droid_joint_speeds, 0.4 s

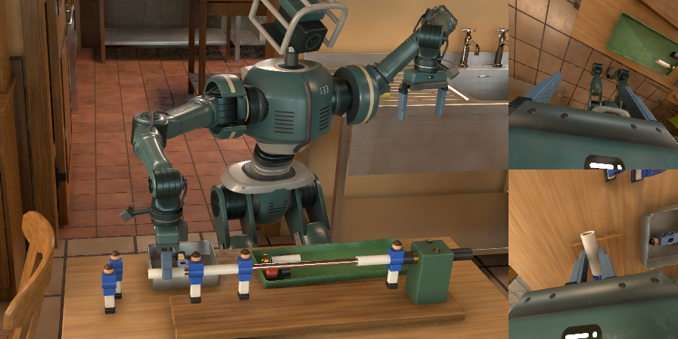R joints 96 59 -99 53 -85 88 -83, 526 -537 141, 1 0 -100, -97 23 -1, 20. L joints -14 136 43 110 139 -91 44, 345 233 372, 0 0 -100, 0 -100 0, 110. Torso joints 361. Base. Camera 1871 -971 984, -83 39 -39, 41 91 5

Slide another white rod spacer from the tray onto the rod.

[-0.01, -0.08, 0.03, 0.30, -0.02, -0.01, 0.38, 1.00, 0.00, 0.00, 0.00, 0.00, 0.00, 0.00, 0.00, 0.00, 0.000, 0.000, 0.000, 0.000]
